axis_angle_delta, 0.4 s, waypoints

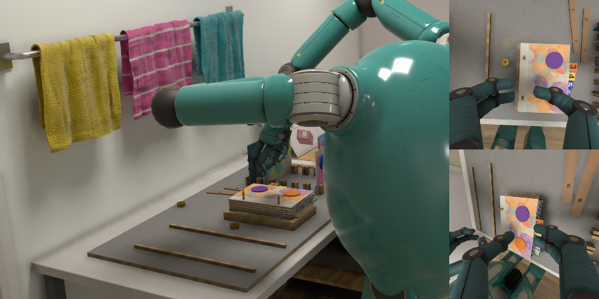R 426 11 154, -19 51 -84, 41 -74 -54, 31, tips 0 -25 146, 12 24 147, -12 23 147. L 333 125 152, 32 12 -94, 34 -94 -1, 26, tips 0 22 129, 12 -21 131, -12 -21 131. Base. Camera -927 1153 655, 78 -57 -26, -60 -80 -7

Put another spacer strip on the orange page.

right position: -0.1 0.1 3.9; rotation: -0.60 -0.53 0.60 12.0; gripper: 3.1; thumb: 0.0 0.0 0.0; index: 0.0 0.1 0.0; middle: 0.0 0.0 0.0
left position: 0.0 0.0 -0.1; rotation: -0.46 0.87 -0.16 0.1; gripper: 2.6; thumb: 0.0 0.0 0.0; index: 0.0 0.1 0.0; middle: 0.0 0.0 0.0
base: 0.0 0.0 0.0
